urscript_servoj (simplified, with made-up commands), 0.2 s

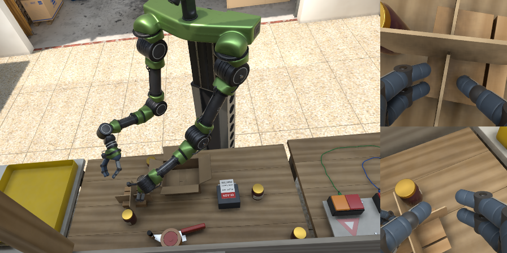R joints 16 5 103 56 -89 52, 622 -230 1032, 72 16 -68, 22 -98 0, 26, tips 0 -22 146, 12 21 146, -12 22 147. L joints -23 30 49 42 -82 44, 599 -101 868, 30 -28 -91, -79 -61 -7, 28, tips 0 23 146, 12 -22 147, -12 -22 147. Torso joints 744. Base. Camera 955 651 2273, -50 -41 -76, -52 85 -12
right: servoj([0.2769, 0.0923, 1.7898, 0.9811, -1.5490, 0.9156])
right: rq_move(202)
right: set_thumb([0.000, -0.022, 0.146])
right: set_index([0.012, 0.021, 0.146])
right: set_middle([-0.012, 0.022, 0.147])
left: servoj([-0.4046, 0.5237, 0.8549, 0.7363, -1.4379, 0.7765])
left: rq_move(199)
left: set_thumb([0.000, 0.023, 0.146])
left: set_index([0.012, -0.022, 0.147])
left: set_middle([-0.012, -0.022, 0.147])
set_torso([0.744])
set_base([0.000, 0.000, 0.0000])

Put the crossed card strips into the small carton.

right: rq_move(201)
right: set_thumb([0.000, -0.023, 0.145])
left: rq_move(218)
left: set_thumb([0.000, 0.018, 0.146])
left: set_index([0.012, -0.017, 0.147])
left: set_middle([-0.012, -0.017, 0.147])
set_base([0.000, 0.000, -0.0001])
